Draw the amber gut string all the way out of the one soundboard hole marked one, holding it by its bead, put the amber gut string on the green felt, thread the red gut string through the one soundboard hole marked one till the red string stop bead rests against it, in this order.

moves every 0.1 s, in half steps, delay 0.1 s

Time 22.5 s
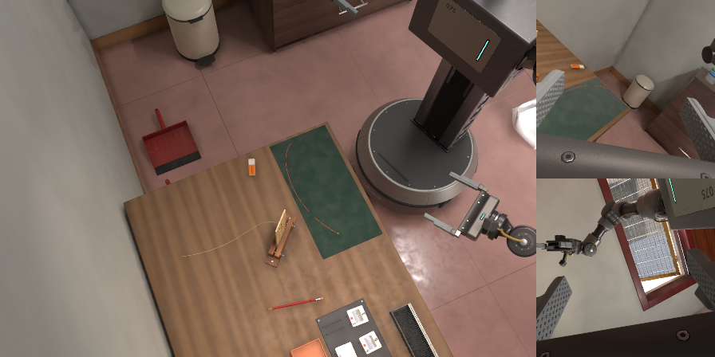C566 R556781506574523437566489574110e511816595 L589801369422518560555474579110e691815363

hold
B504500500
B514500501
B528500503
B541500504
B551500505
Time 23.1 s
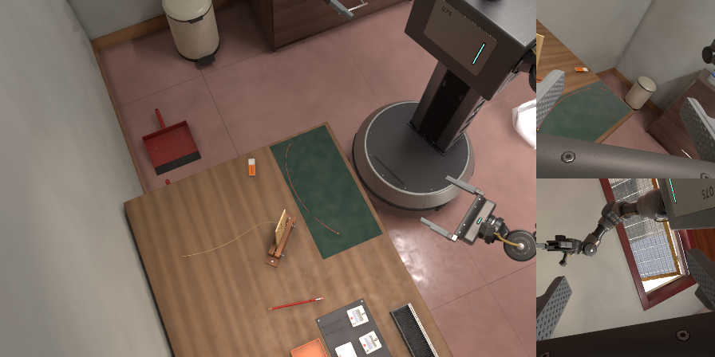C566 R548781499575523438566490575110e502816587 L583800362421518559554474580110e684815356

B558500506
B561500507
B562501507
B559501506
B551500504
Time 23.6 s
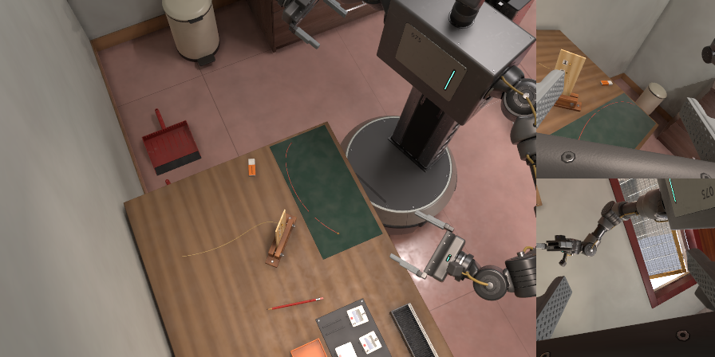C566 R524781475576523440563489577110e476816563 L562801339420518557552474581110e664815336

B541500502
B529500503
B516500502
hold
hold
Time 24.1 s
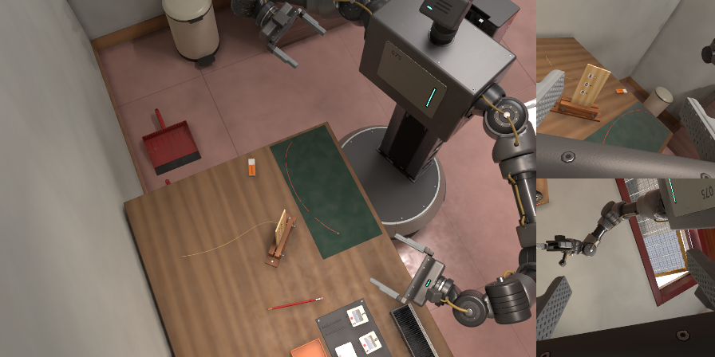C566 R514781465577523440563489577110e466816553 L553801329420518557552473581110e655815327

hold
hold
hold
hold
hold
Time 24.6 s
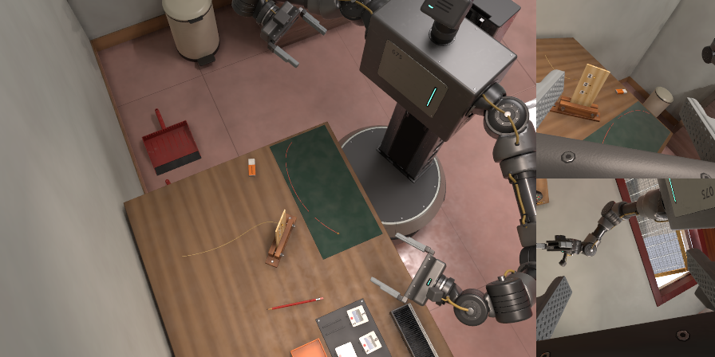C566 R514781465577523440563489577110e466816553 L553801330420518557552473581110e655815327

R502500501
R500506500508502496500 L498502503
R498512496514504491496 L492506504498500499496
R496520495524506485500 L487510508497498498500
R496526495529508482493 L484512511496498499493
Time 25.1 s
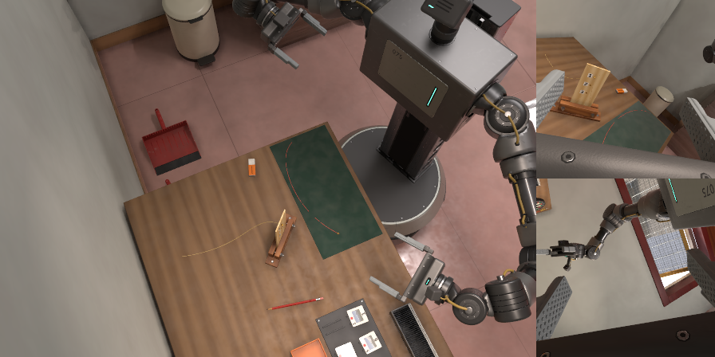C566 R514783465577524441564479574109e466816553 L552802331420519556551474582110e654815327

R496528495533510480500 L483514512496498499500
R498526493533510480500 L484514511497500498500
R496526492534510481500 L483514510495498496500
R496528492534510481495 L483514510494498498495
R496526495532510481500 L484512511
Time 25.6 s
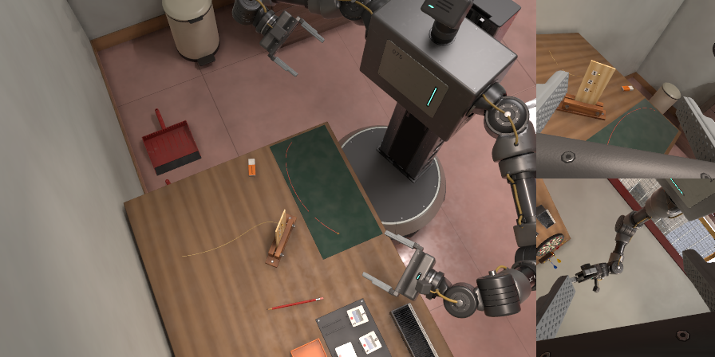C566 R513790463576528442563448557098e466816553 L547806333419523554550477584098e652817327

R496528495532510481500 L484512511497500498500
R496528495533510482500 L484512511495498496500
R495528494535512484495 L484514511495498496495
R496528492534512485500 L484514511496498499500
R498528493534512485497 L484514511496498499500
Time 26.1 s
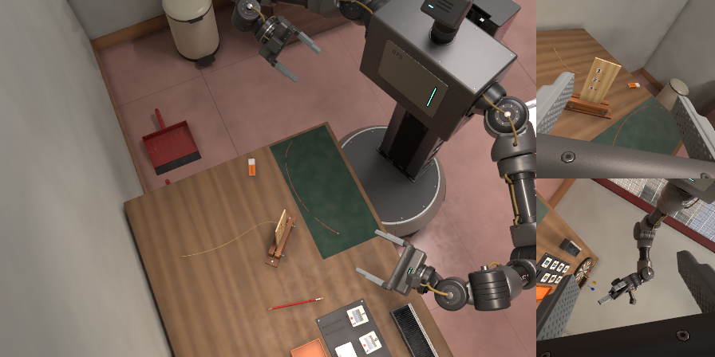C566 R512798462576534444557425532093e466817552 L543809336419526553548479585093e650818327

R498528493534514485500 L484514511497498498500
R495530494535514486500 L483514510497498498495
R495530494535514486500 L483514510497498498500
R495530494535514486495 L484514511494500498497
R496528495534514488500 L484512511
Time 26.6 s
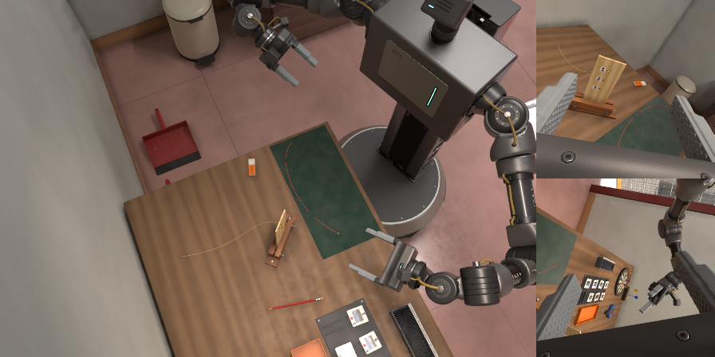C566 R511805460574541446549413500085e465816550 L539813339419530551547481586085e647819327

R496528495534514488497 L484512511496498499500
R496530495534516488500 L483514512497498498500
R495530494533518490500 L484514511495498496495
R495532494533520492500 L483514510495498496500
R495530494534520495495e495480494 L483512510
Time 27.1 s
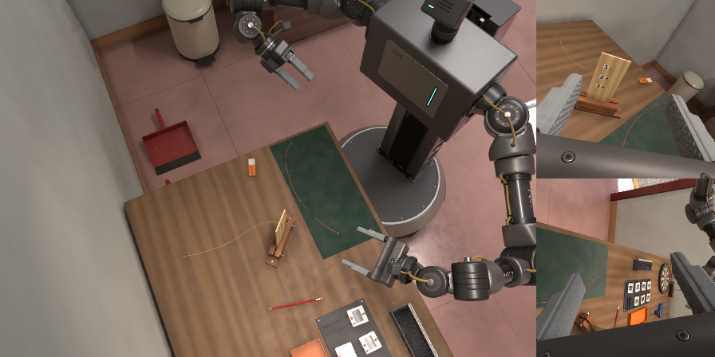C566 R510813458570550449538413468082e464815547 L535816341419533548545483587080e644820327

R495530494534520495500e496472499 L484512511496498499500
R495530494533520492497e494472498 L486514512494498498495
R495530494533520492500e496482492 L484514511
R494528495530518493500e494484488 L484512511497500498500
R497518498521512496500e496488492 L489508504
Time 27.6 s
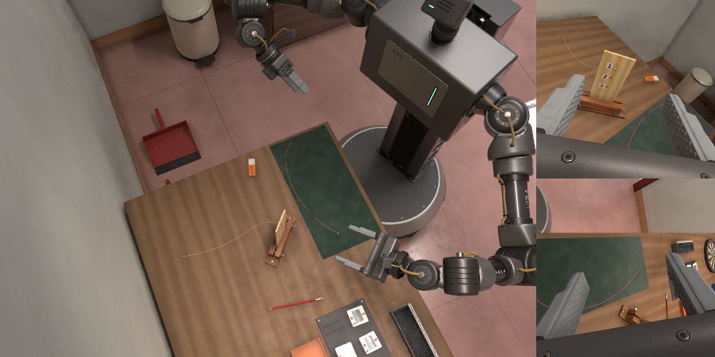C566 R508821457565560454525425438074e462810545 L530820344419536546544486588075e641822328

hold
hold
L502498501
R500500500
R497508498506504499497 L496502502498498499497
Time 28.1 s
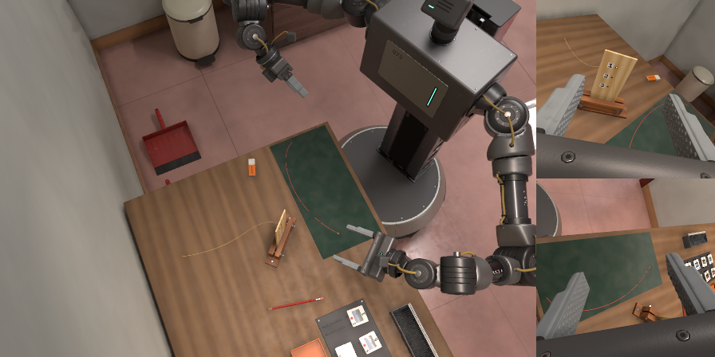C566 R508821457565561455523428435074e462809544 L530820344419536546544486589075e640822328

R495518496518514499500e498484496 L491508506
R495528494527522498500e498482493 L486512509496498499500
R493530492528526499497e496478492 L484514511496500499500
R493532492528528499495e493478490 L483514512495500496495
R492530494529528502500e495474486 L483514510495498496500
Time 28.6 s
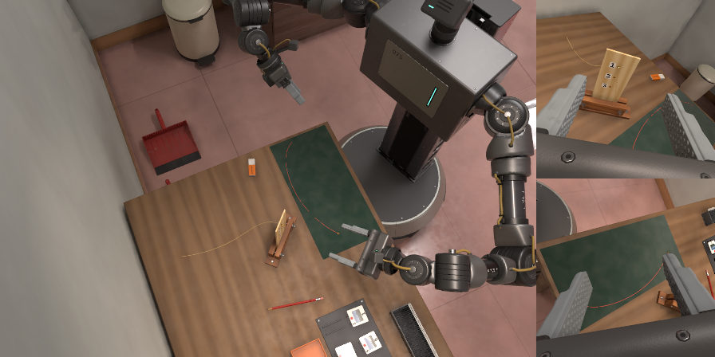C566 R507828455558569457508443419066e461805542 L527823346419539544543488589067e637822328

R494532495529528502497e492468487 L484512511
R494530495529528502500e493468482 L484514511496498499500
R494530495527528500497e494474481 L484514511496498499495
R492530494527528500500e494478475 L483512510495498496500
R492532494526530502497e495472476 L484514511495498496497
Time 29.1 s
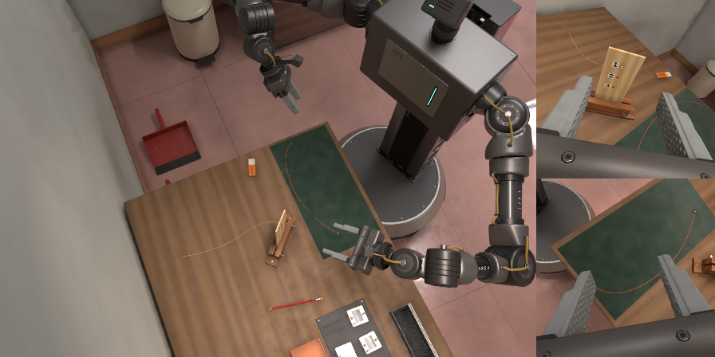C566 R505836453547580463487465407060e459798538 L522826349419542541541491591062e633823328

R492532494524532505500e493472480 L484514511
R493530492520532507497e497470478 L484512511496498499500
R494530495520532507500e496476475 L484514511496498499500
R492530494520534507500e497470470 L484512511495498496495
R492530494520534507500e498472463 L483512510495500496500
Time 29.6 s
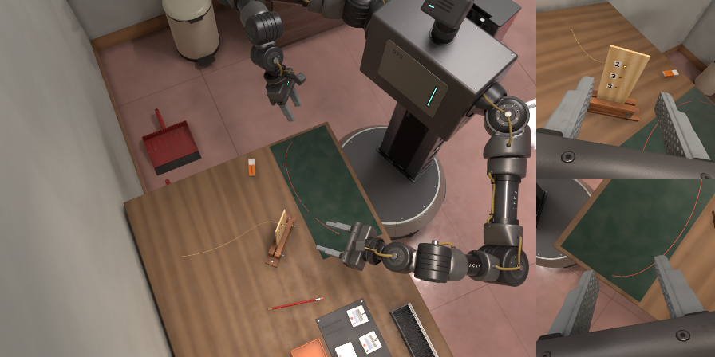C566 R503843452535588467464480409054e459792533 L519830351419545539540493591054e630824329

R490530493520534507495e497468460 L483512510
R491530496520534507500e501466456 L484516511496498499500
R491530496518534509497e500464457 L484514511496498499495
R492530494514534511500e501468456 L484514511495498496500
R492528494510536513497e502468454 L484512511495498496500
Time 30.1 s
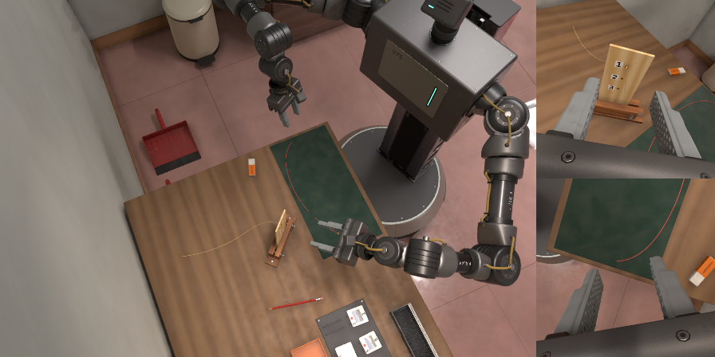C566 R501852450518595474437491423046e458783521 L514833354420548536539496592049e625825330

R491528496508536513500e506468452 L484514511
R489528494506536515497e508464446 L484512511496498499495
R490528493508536513500e512462437 L486514509496498499500
R490528493508538513497e516462429 L484512511494498498497
R492528494509538514500e516464422 L483514510
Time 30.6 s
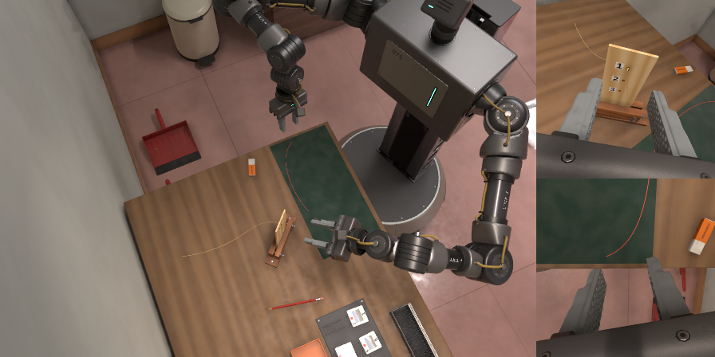C566 R499859449500597478418488444037e460776510 L510836356420551533538498593041e622826331

R492526497508532513500e518476426 L486512509497498498500
R492520497506526509500e517482440 L488510506
R496512499502518507500e513484462 L494504505498500499500
hold
hold
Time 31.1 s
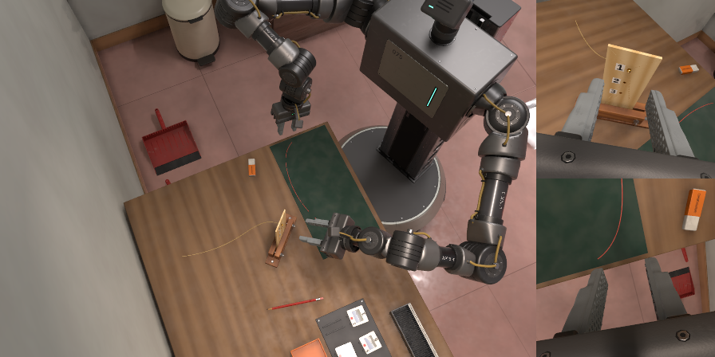C566 R497864448487598484409482463037e464769494 L507839358421553532537500593041e618826332

hold
R500500500
R500502500501500498497 L499502502498500499497
R500510500502508497500 L496506502498500496500
R500518500502516497500 L491510506498500493500
R500530500504524495497 L487516508496500489496
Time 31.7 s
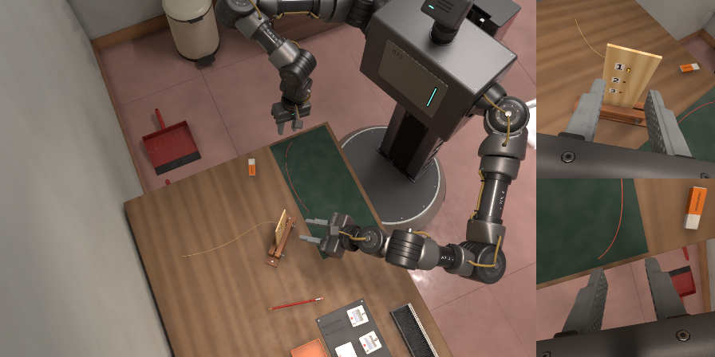C566 R497865448488598485407483467034e464771493 L507839358422554531537500593038e616825332

R500536497505530494494 L483522510494500488492
R500540497504534491500 L482524511494500485500
R500540500504534491496 L482526511494500485496
R500542500504534491500 L483524512494500485500
R501542498504534491497 L483524512494500485496
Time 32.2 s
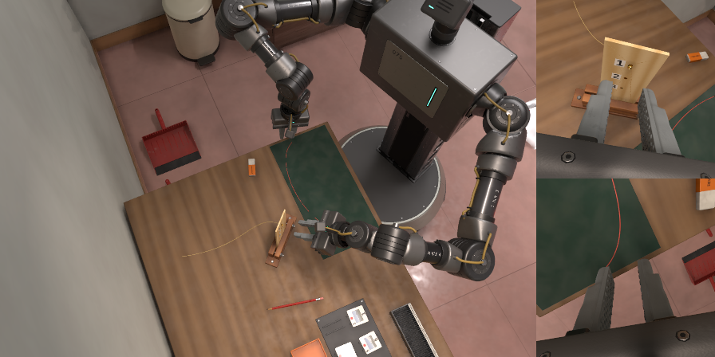C566 R497875448491599492401491492024e463779489 L502845361429564528537500593026e607822334

R501540498504534491500 L483522510492498484500
R501540498504534491497 L482522511492500484496
R501540498505534494500 L482524511494500485500e460474513
R501538498505532494500 L483522510494500485500e463470512
R501532498505528494500 L487518508495500486500e469472512
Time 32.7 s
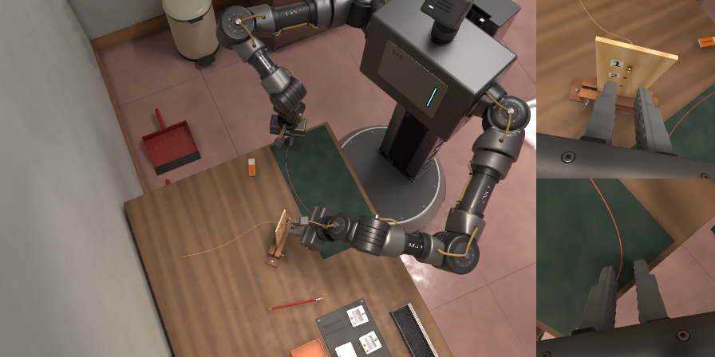C566 R497885447497600498403497522018e462788486 L498851364438575524537501593018e596816337

R500522500502520494500 L492512507497500490500e478482509
R502512501500510497500 L496506505
R502504501500504500497 L499504502498500499497
R503500500500500500497 L500500500500500500497
R501500498500500500497
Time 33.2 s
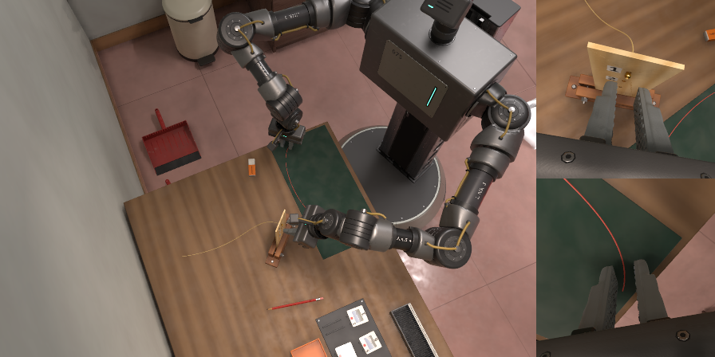C566 R497889447500600500406500534018e462791487 L496854365443579523537500593015e593814338

hold
hold
hold
R501508498 L496500502
R502516497 L490500503
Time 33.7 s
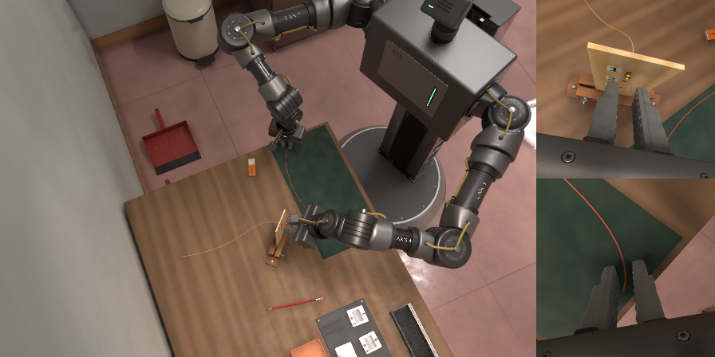C566 R497890447500600500406500534015e462791486 L496854365443579523537500593015e593814338

R502522497500502500500e502512491 L486500505
R501522498 L486498505
R501514498500502500500
hold
hold
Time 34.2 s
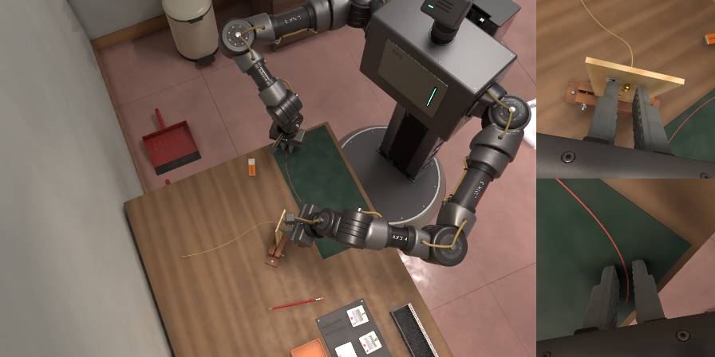C566 R498894446500600500407500536015e462794485 L493854365443579523537500593015e591813339

L500500500500500500494
hold
hold
L500500500498500499497
hold
hold
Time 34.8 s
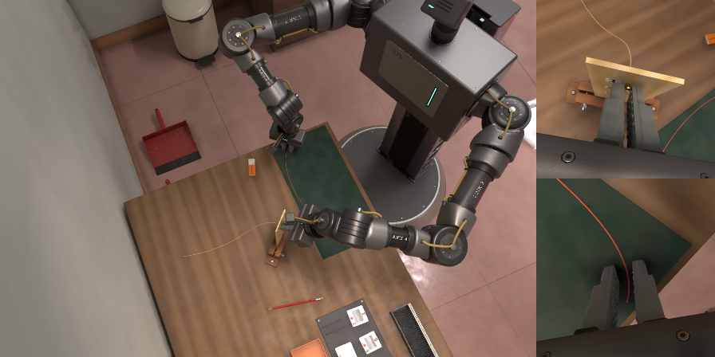C566 R498894446500600500407500535015e462794485 L493854365443579523537500593005e590813340

hold
L499500502502500501497
hold
hold
L500498500500500500504
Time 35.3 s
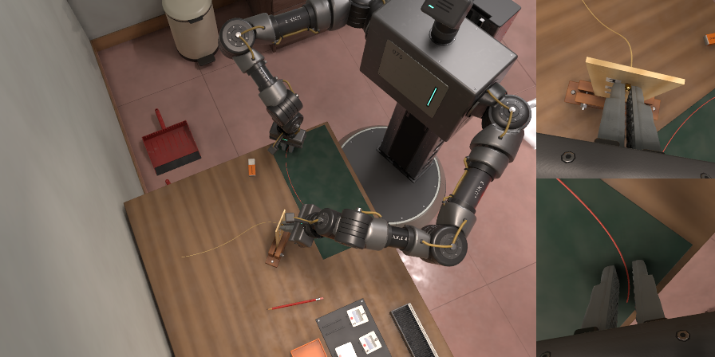C566 R498894446500600500407500535015e462794485 L493854365443579523537500593004e591813340

hold
hold
L499500502499500502500
hold
hold
hold
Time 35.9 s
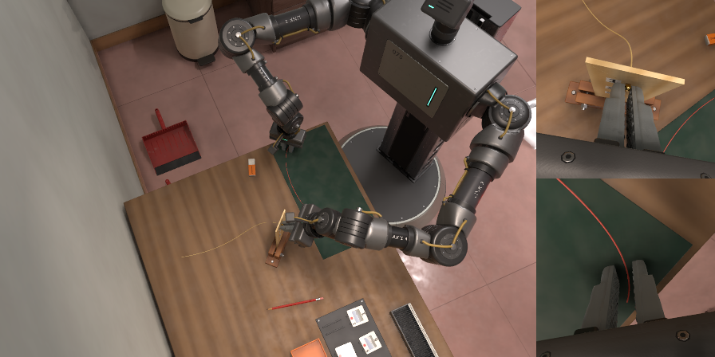C566 R498894446500600500407500535015e462794485 L493854365443579523537501593005e591813340

R500502500
R500506500
R500508500
R499510502
R499510502
R499512502
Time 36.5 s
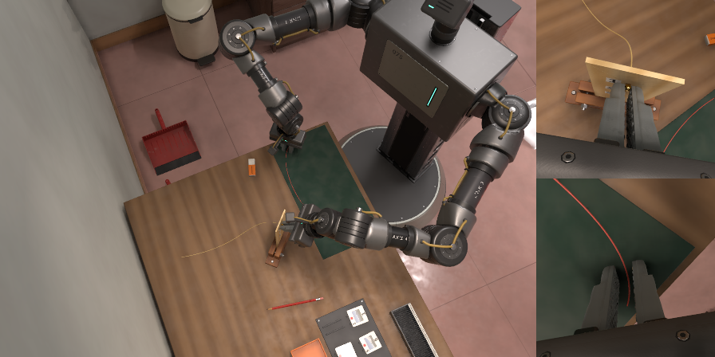C566 R498895446500600500407500536015e462795485 L493854365443579523537501593005e591813340

R500500500
hold
L498500499
hold
hold
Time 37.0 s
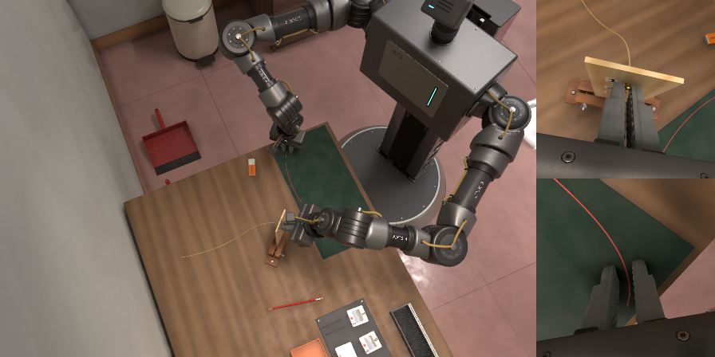C566 R498895446500600500407500536015e462795485 L493854365443579523538500593005e591813339

hold
R499500502500500500485
hold
hold
R500500500
hold
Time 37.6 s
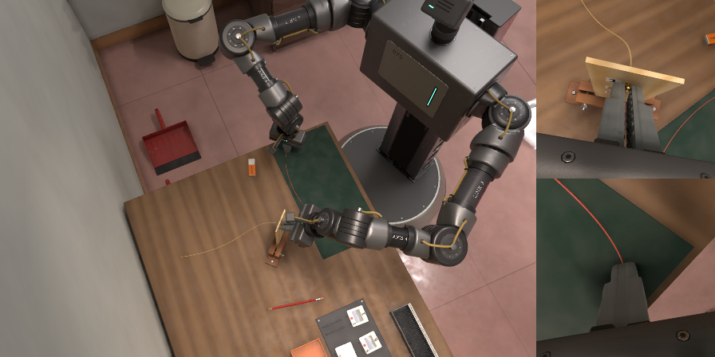C566 R498895446500600500407500536000e462795485 L493854365443579523537500593005e591813339

hold
R500490500 L510500497
R500480500 L522500491
R500468500 L535496484
R500460500 L545490476e545486474
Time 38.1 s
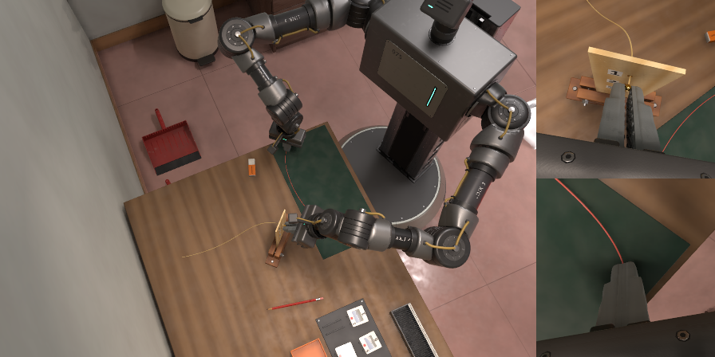C566 R497892446500600500406500535000e462792485 L497854364442579523537501593005e594814337

R498454499 L560478463500502500500e558474466
R497456500 L573466452498506499500e568462463
R494458498499500502500 L581458446500508497500e578448463
R491458498498498503500 L582452444500508497500e582434467
R490456497496496505500 L584450441500506497500e583442472
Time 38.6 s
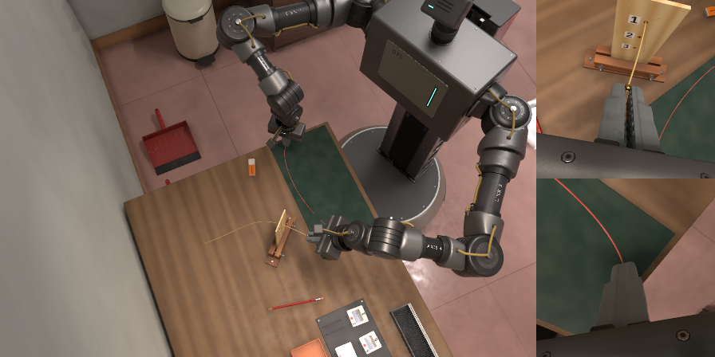C566 R496881446499600499406499535000e462784488 L515845352444579524541501591005e613803329

R487456498495494506500 L584450441500506497500e582444481
R487458498496494509500 L583452440500508497500e580450483
R485458496496494509500 L580450440e574452491
R485460496494494508500 L583452440500506497500e574450495
R485458496495496506500 L583452442500508497500e572440501
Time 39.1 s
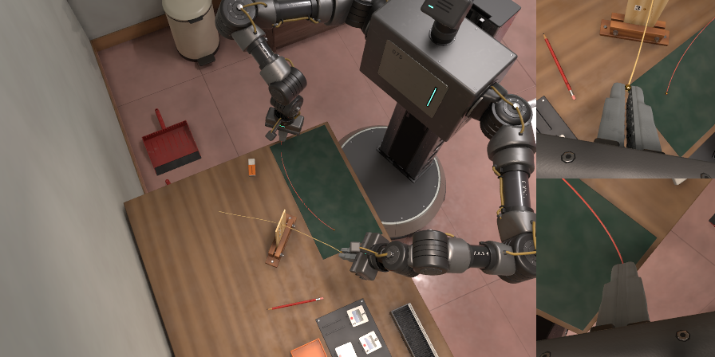C566 R493870445493600494405495530000e463775491 L537833337447580527546501589005e633790325

R485458496495496506500 L583450442500508497500e566442505
R485458496497494508500 L583450440498508499500e563442510
R485458496497494508500 L583450440498506499500e555440514
R485458496495496506500 L582452441500506497500e548434519
R485458496494496508500e511458518 L582450441500506497500e540432523
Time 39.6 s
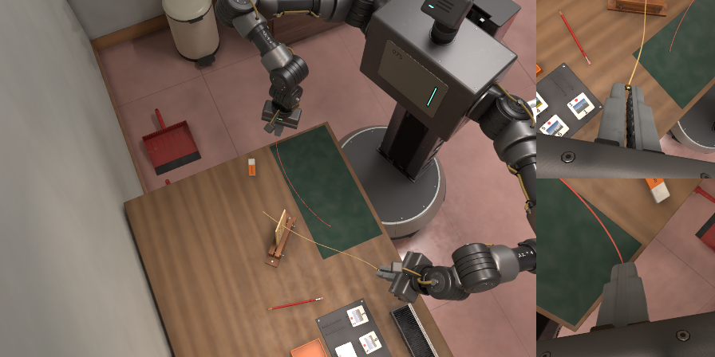C566 R489859444487599490404490527000e465767495 L558820322449581530551501586005e649775328

R484460498494496508500e518448516 L580450447500508497500e531430526
R482458497497494508500e517452518 L572446471497512498500e522428527
R485458496495494506500e512466521 L555444504497518498500e511432528
R485458496495496506500 L517454550498524496500e502446524
R484458498495496506500 L483468590500526497500e495468514
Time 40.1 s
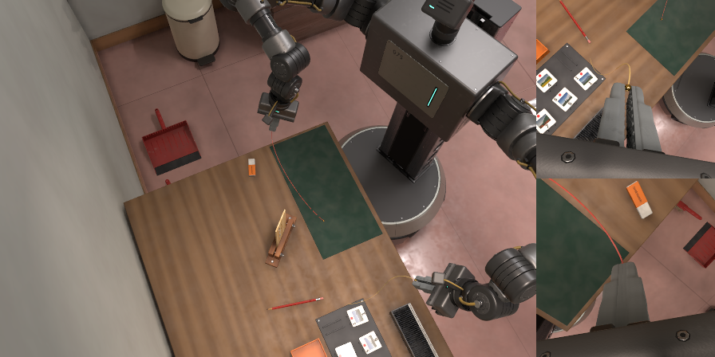C566 R485848443481597485404485523000e468756500 L573807319454581535562501579005e655759335

R482458497495494506500 L462480607500526497500
R484458495494494508500 L458482609500526500500
R486458495496496509500 L459484607502524501500
R485458496497496508500 L460486610502524501500
R485458496495494506500 L458490609502524501500
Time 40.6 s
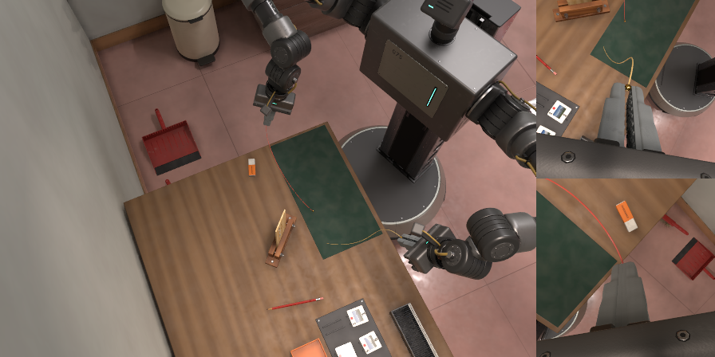C566 R482839442476595481404480520000e470752504 L564803343462582543576501565005e652756336

R484456498494494508500 L455494609502524501500
R484458498494496508500e519468522 L455498609503522500500
R485458496495496506500e524460521 L457502608500522500500
R486458495495496506500e522466521 L458504609500522500500
R486458495495494506500 L458504609502522501500
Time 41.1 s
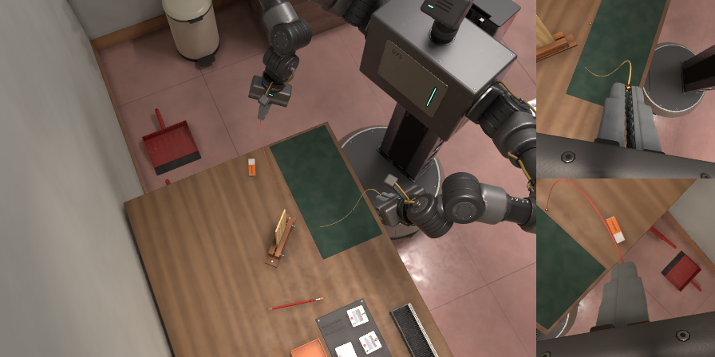C566 R477827441471592475405475516000e474743511 L553802373473582550588500547005e637754336

R482458497497494508500 L455504609502522501500
R482458497496494509500 L454506608502522501500
R485458496494496508500 L457506608502520501500
R486458495495496506500 L459504607502520501500
R486456495495496506500 L459502607502522501500
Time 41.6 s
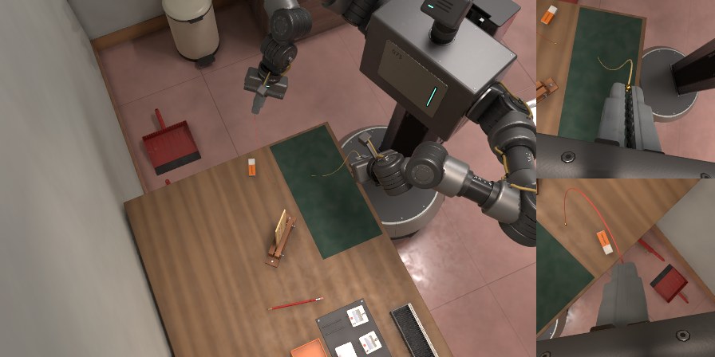C566 R473816440466589469406469513000e477740517 L542803399483582554596501529005e616752340

R487458498495496506500 L459502602502522501500
R487466498495496506500 L465504586500518500500
R491474498496496505500 L475504564500512500500
R497486498 L488500533
L497500510502502501500
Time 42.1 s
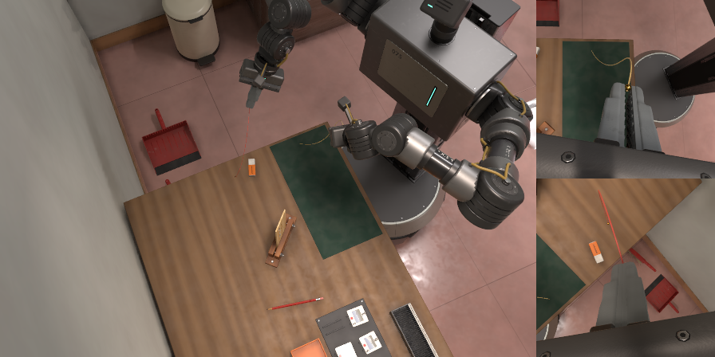C566 R471808440464587465407466511000e478739520 L534804419491582556599500516005e599751348

hold
hold
hold
hold
hold
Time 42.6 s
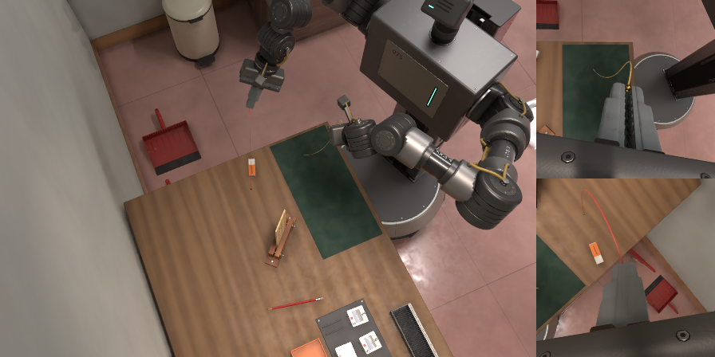C566 R471808439464587465407465511000e478739520 L534804418490582557599501516005e599751348

hold
hold
hold
hold
hold
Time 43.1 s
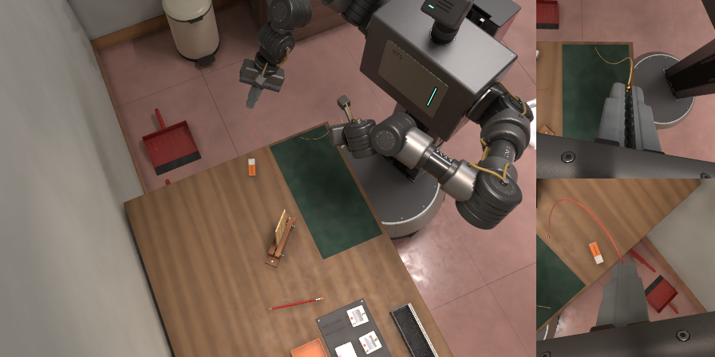C566 R471808439464587465407465511000e478739520 L534804418490582557599501516005e599751348

hold
hold
hold
hold
hold
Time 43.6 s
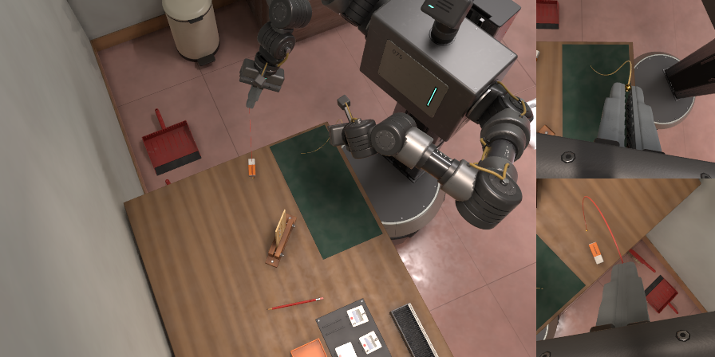C566 R471808439464587465407465511000e478739520 L534804418490582557599501516005e599751348

hold
hold
hold
hold
hold
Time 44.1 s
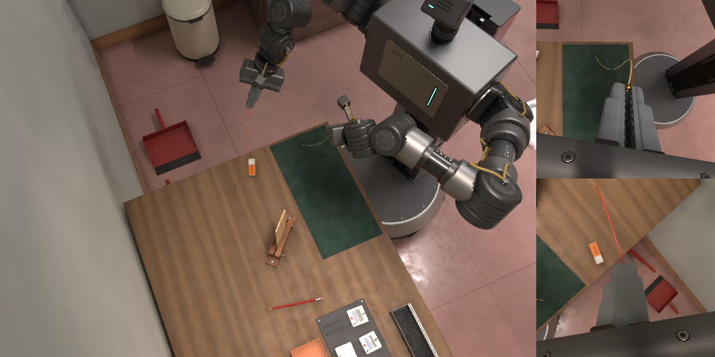C566 R471808439464587465407465511000e478739520 L534804418490582557599501516005e599751348

hold
hold
hold
hold
hold
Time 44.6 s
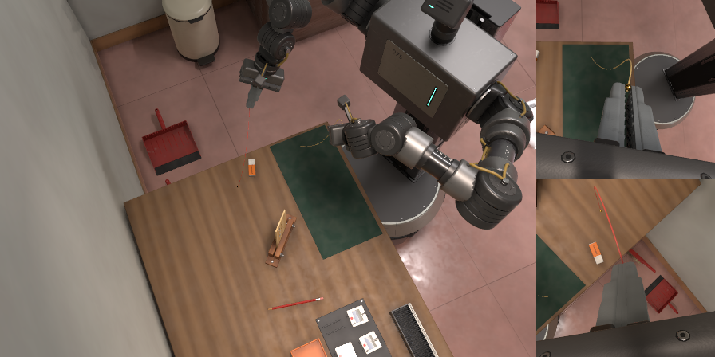C566 R471808439464587465407465511000e478739520 L534804418490582557599501516005e599751348

hold
hold
hold
hold
hold
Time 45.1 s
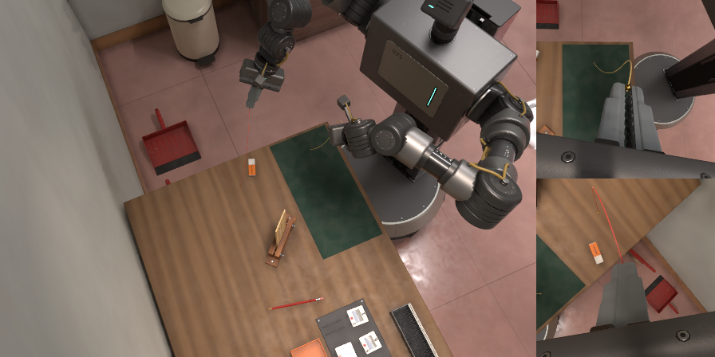C566 R471808439464587465407465511000e478739520 L534804418490582557599501516005e599751348

hold
hold
hold
hold
hold
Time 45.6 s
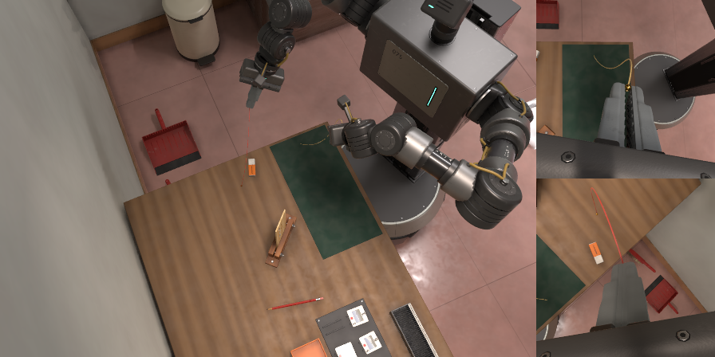C566 R471808439464587465407465511000e478739520 L534804418490582557599501516005e599751348

hold
hold
hold
hold
hold
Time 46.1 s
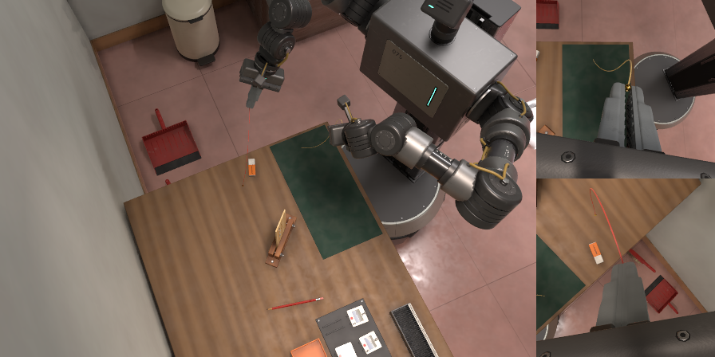C566 R471808439464587465407465511000e478739520 L534804418490582557599501516005e599751348

hold
hold
hold
hold
hold
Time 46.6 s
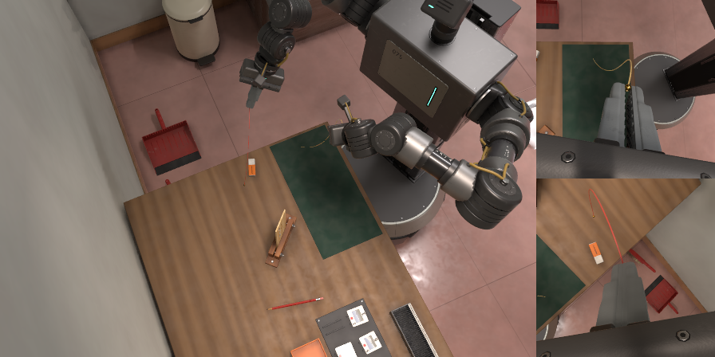C566 R471808439464587465407465511000e478739520 L534804418490582557599501516005e599751348

hold
hold
hold
hold
hold
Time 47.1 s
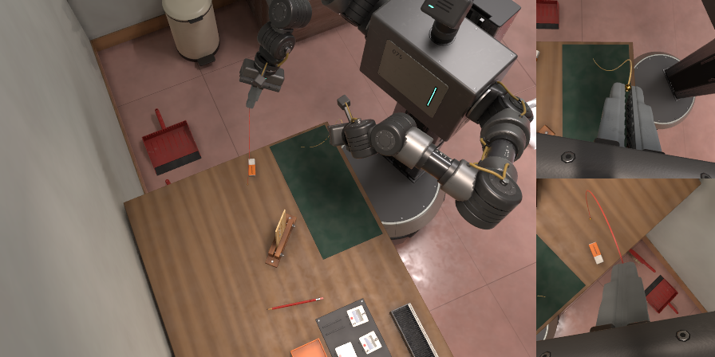C566 R471808439464587465407465511000e478739520 L534804418490582557599501516005e599751348

hold
hold
hold
hold
hold
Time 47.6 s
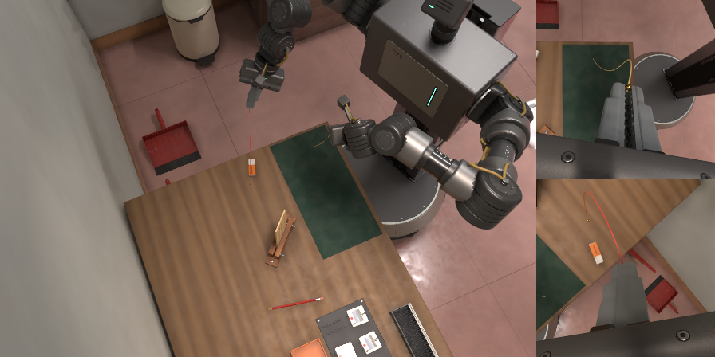C566 R471808439464587465407465511000e478739520 L534804418490582557599501516005e599751348

hold
L502502497
L506518485
L512538467
L521560448498498499500
